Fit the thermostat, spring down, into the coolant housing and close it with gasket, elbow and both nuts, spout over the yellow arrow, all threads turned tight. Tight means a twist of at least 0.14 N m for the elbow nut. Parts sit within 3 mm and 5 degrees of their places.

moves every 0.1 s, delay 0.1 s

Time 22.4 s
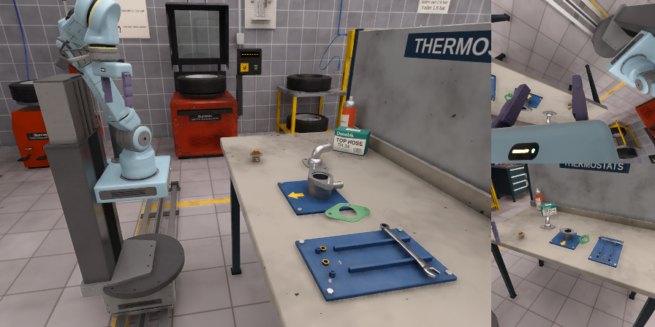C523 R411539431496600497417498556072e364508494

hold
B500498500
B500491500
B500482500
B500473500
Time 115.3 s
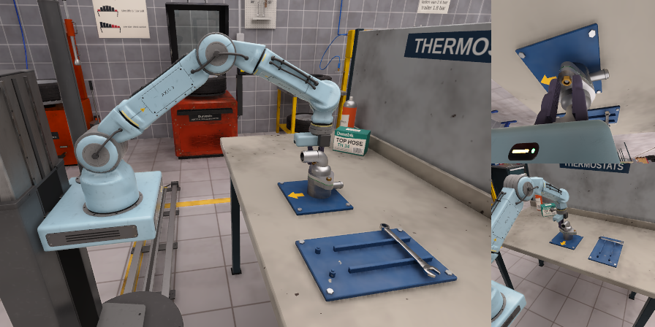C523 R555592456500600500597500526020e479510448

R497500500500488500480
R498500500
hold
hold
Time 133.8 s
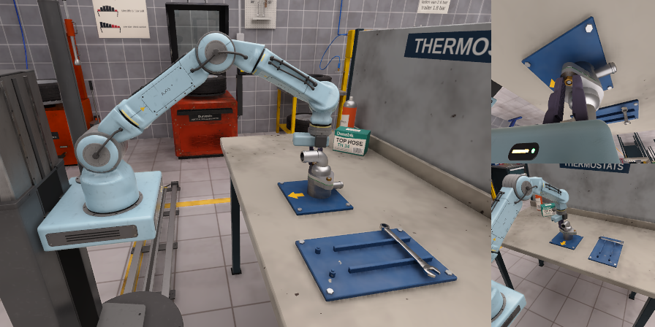C523 R554592455500600500595500469012e478510453

R498501498500557501500
R497501498500559501500e498502514
R497501499500557500500
R497501500500549500500
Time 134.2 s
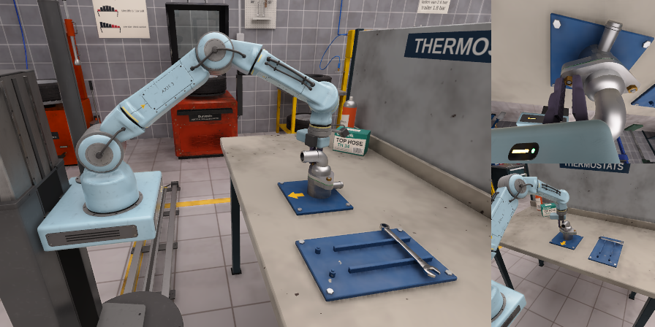C523 R553592454500600500546500411012e478511458

R498501500500538500500
R498501501500526500500
R499501501500513500500
R499501501500505500500
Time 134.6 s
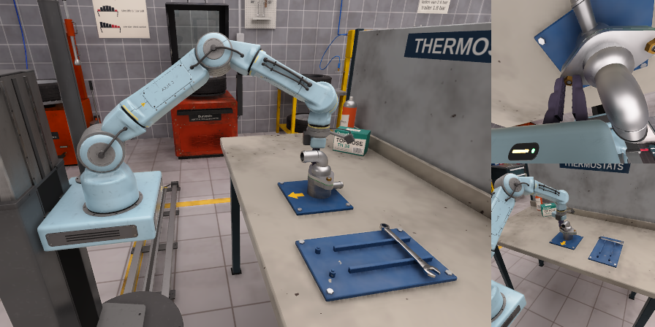C523 R552592453500600500486500401012e477512464

hold
hold
R500501501500499501510
R500501501500499501508
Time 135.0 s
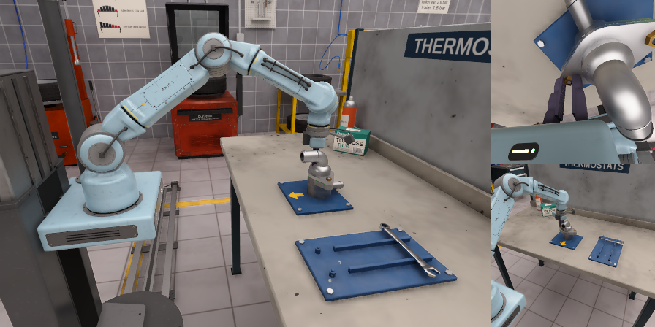C523 R552592453500600500483500401012e477512464

hold
hold
R500501501500497500500
R501501500500477500500
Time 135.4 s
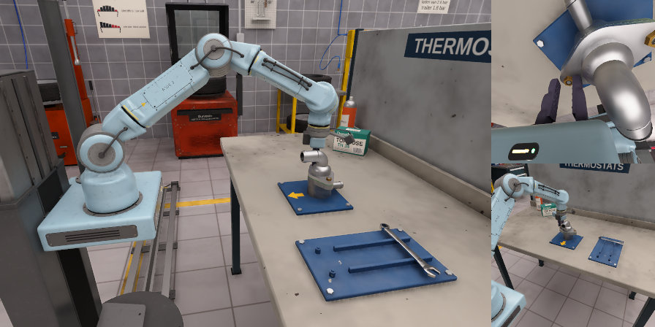C523 R552592453500600500484500401020e477512464

R503501498501454500500
R505500499501443499500
R505500501500441499500
R504499503500441500500
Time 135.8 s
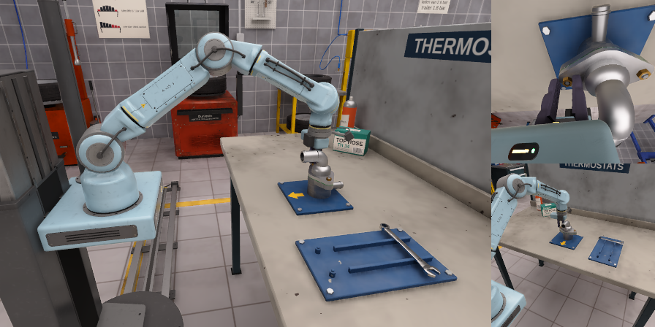C523 R554593453500600500549500413020e478511457

R503499503500441500500
R502499503500441500500e503499481
R501500505500442500500
R501500504501451500500
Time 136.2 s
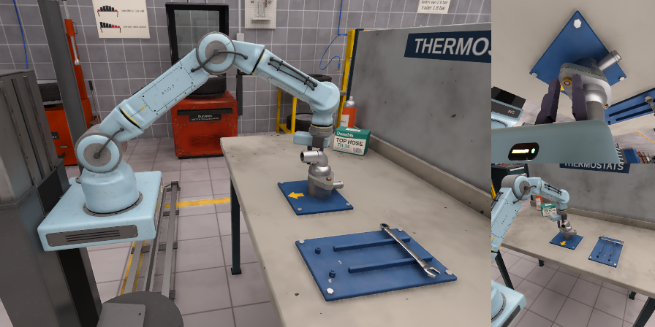C523 R555592455500600500599500483020e479511449

R500500503500461500500
R498500501500475500500
R497500500500487500480
R497500500500495500500
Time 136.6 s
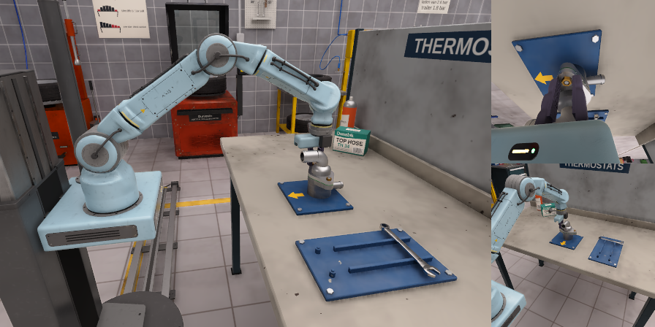C523 R554592456500600500594500534020e479510447

hold
hold
hold
hold
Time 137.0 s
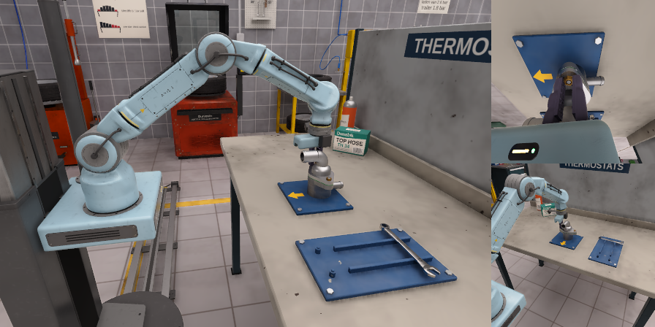C523 R554592456500600500593500536012e479510446

R500500500500503500500
R500501499500521500500
R500501498500543500500
R500501498500555500500
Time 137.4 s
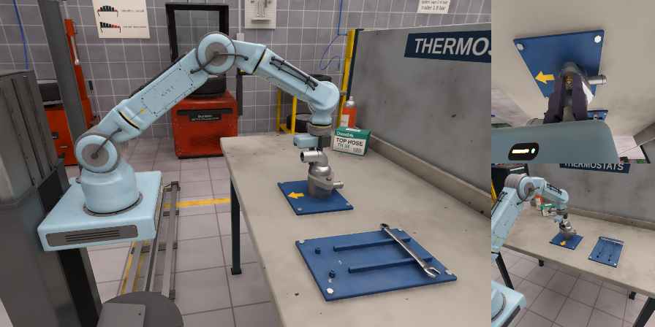C523 R554592455500600500599500514012e479510449

R499501498500557500500
R499501498500558501500
R498501498500558501500e499502513
R498501499500557500500
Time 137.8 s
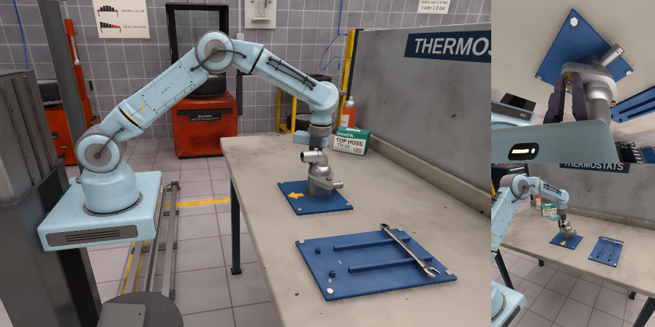C523 R554592454500600500574500433012e478511456

R497501499500557500500
R497501500500550500500
R498501501500540500500
R499501501500526500500
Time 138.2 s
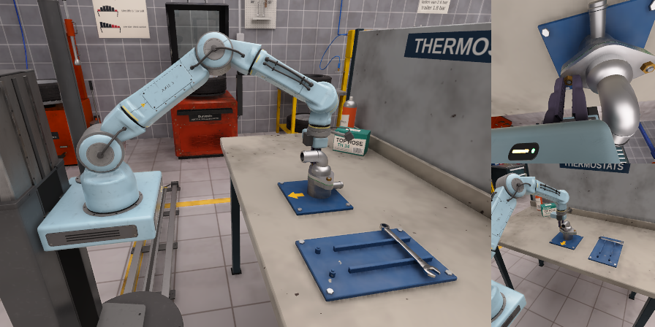C523 R552592454500600500504500400012e477512463

R499501501500514500510
R500501501500506500508
hold
R500501501
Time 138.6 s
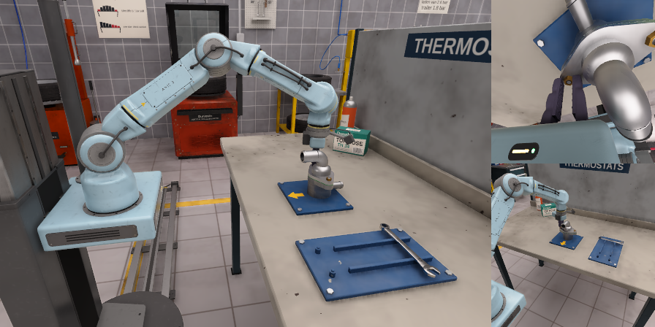C523 R552592453500600500483500401020e477512464

R500501501500497500500
R501501500500479500500
R503501498501456500500
R505501499501443500500
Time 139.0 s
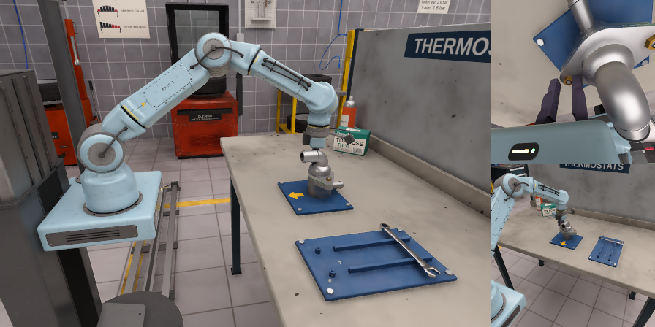C523 R552592453500600500504500400020e477511461

R505500500500440500500
R504499502500441499500
R503499503500441499500
R503499504500443500500e503500482
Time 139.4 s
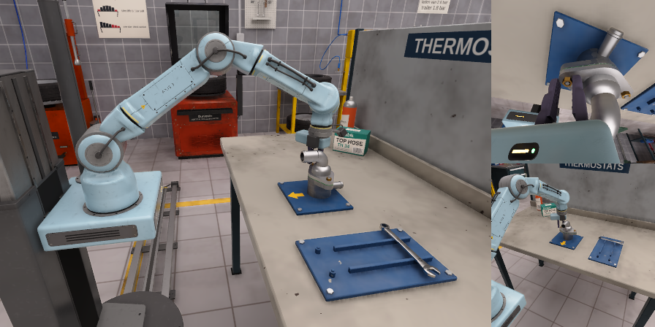C523 R554593454500600500581500441020e479511454

R502500505500443500500e503501482
R501500503500450500500
R499500504500459500500
R498500502500473500500
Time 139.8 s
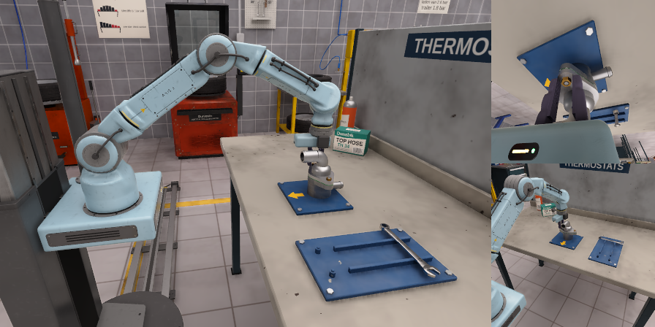C523 R555593455500600500600500510020e479511448

R497500500500487500480
R497500500500495500500
hold
hold
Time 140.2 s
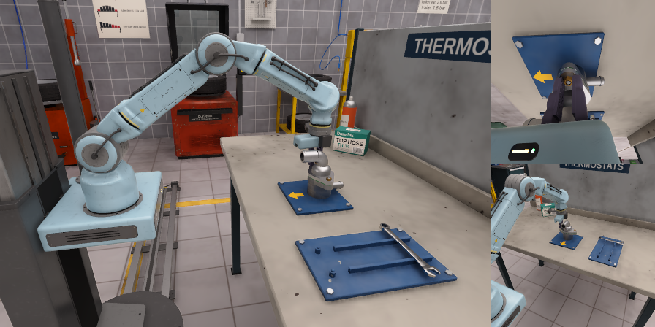C523 R554592456500600500593500536013e479510446

R500500500500502500500
R500501499500519500500
R500501498500541500500
R500501497500554501500
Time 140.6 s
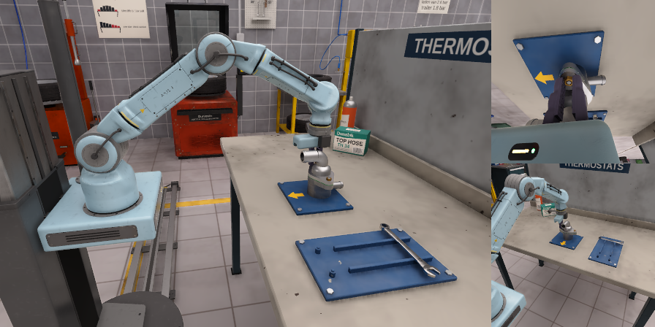C523 R554592455500600500599500517012e479510449

R499501497500558501500
R498501497500559500500
R498501498500559500500e498500514
R497501498500559501500
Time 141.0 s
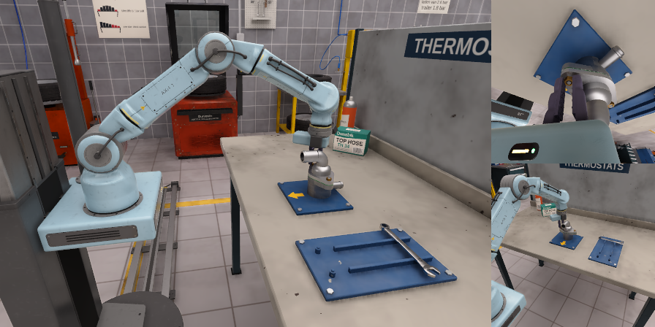C523 R554592454500600500576500435012e478511456

R497501499500558501500
R497501500500551500500
R497501501500540500500
R498501501500528500500
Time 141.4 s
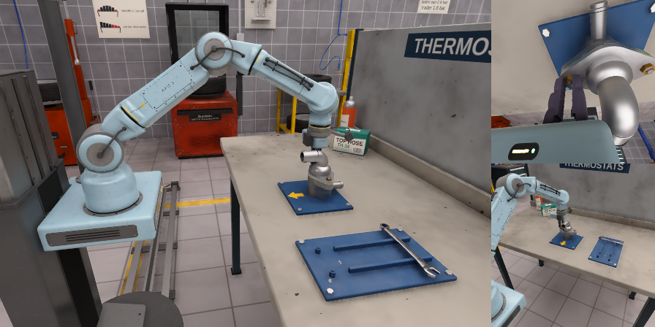C523 R553592454500600500505500400012e477512462

R499501501500514501500
R499501501500506501500
hold
hold
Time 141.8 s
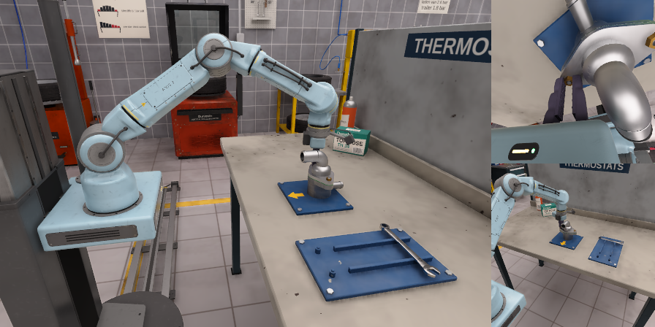C523 R552592453500600500484500401012e477512464

R499501501500499500510
R499501501500499500508
hold
hold
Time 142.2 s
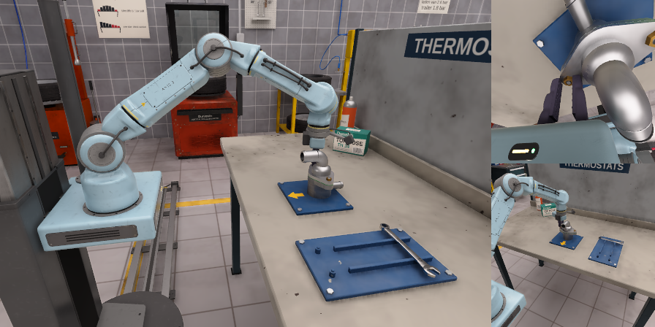C523 R552592453500600500484500401020e477512464

R501501501500492500500
R502501499500470500500
R504501498501450500500
R505500500501442500500
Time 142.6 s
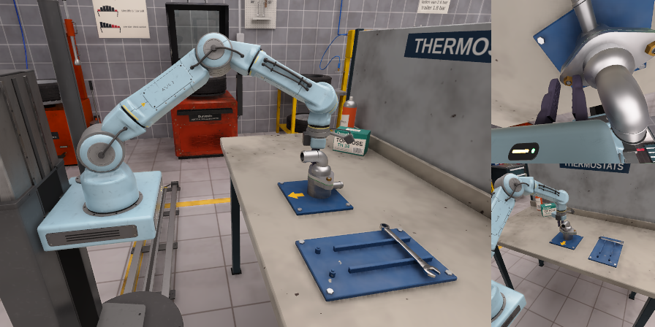C523 R553593453500600500513500401020e477512460

R505499501500441499500
R504499503500441499500e503498480
R503499504500442500500
R502499504500442500500
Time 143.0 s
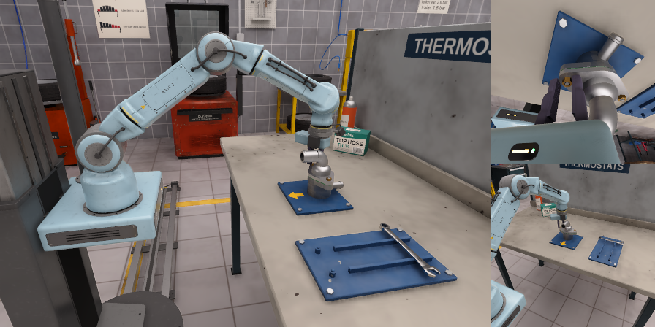C523 R555593454500600500585500448020e479511452

R501500505500444500500
R500500503500454500500
R499500502500466500500
R497500502500479500500
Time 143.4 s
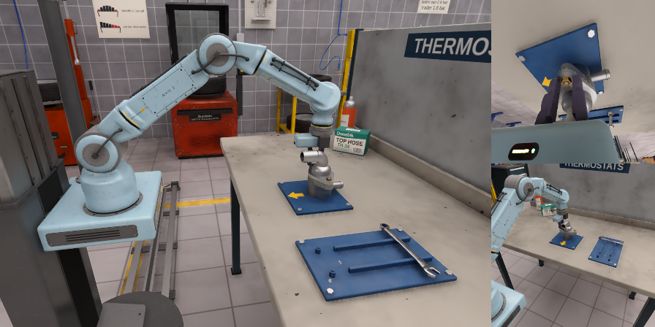C523 R555593456500600500599500516020e480511448

R497500500500491500480
R498500500500497500500
hold
R500500500500500500500
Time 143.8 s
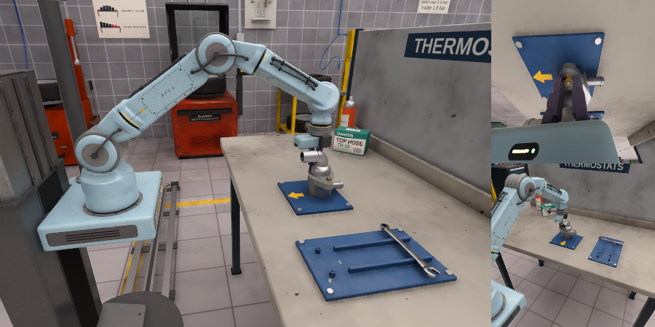C523 R554593456500600500593500536013e479510447

hold
hold
R500500500500507500500
R500501499500528500500
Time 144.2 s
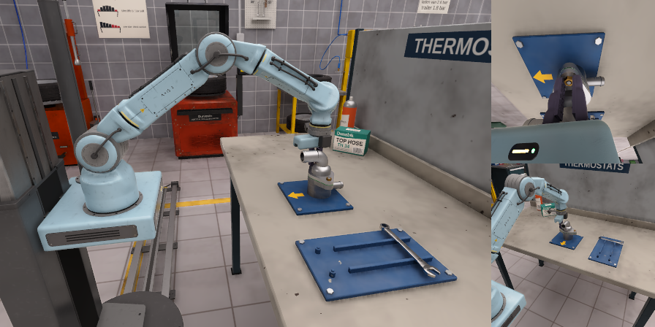C523 R554593456500600500594500535012e479510447

R500501498500547500500
R500501497500555500500
R499501497500558501500e498501513
R498501498500559501500
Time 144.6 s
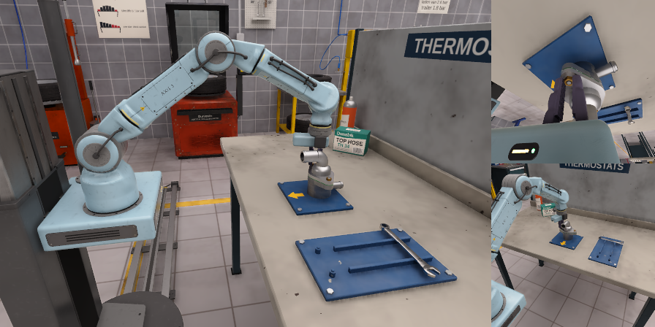C523 R554593455500600500594500466012e478510453

R498501498500559500500
R497501499500559500500
R497501499500557500500
R497501500500547501500
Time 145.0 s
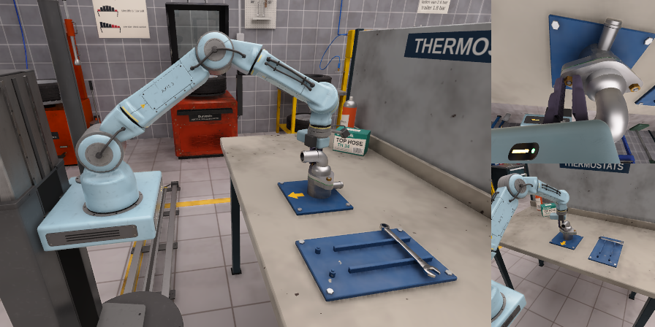C523 R553593454500600500533500406012e477511460

R498501501500537501500
R498501501500523500500
R499501501499511500510
R499501501500503500508
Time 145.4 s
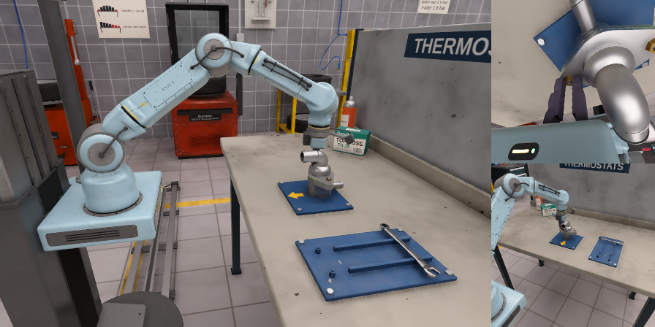C523 R552592453500600500486500401012e477512464

R500501501500500500500
hold
R500501501500494500500
R502501500500472500500e502497486
